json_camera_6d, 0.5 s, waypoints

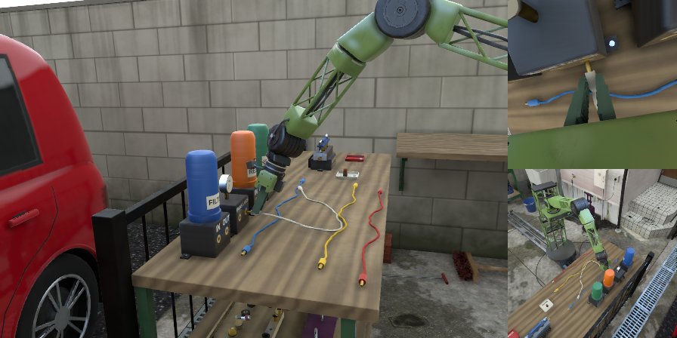R 5 136 1306, -38 91 19, 32 -7 95, 13. Base. Camera 492, -3 -97 -24
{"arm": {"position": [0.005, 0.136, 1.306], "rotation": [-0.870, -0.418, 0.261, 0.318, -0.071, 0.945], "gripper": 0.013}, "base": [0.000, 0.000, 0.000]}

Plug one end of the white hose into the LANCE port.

{"arm": {"position": [-0.016, 0.135, 1.313], "rotation": [-0.874, -0.421, 0.243, 0.302, -0.079, 0.950], "gripper": 0.000}, "base": [0.000, 0.000, 0.000]}
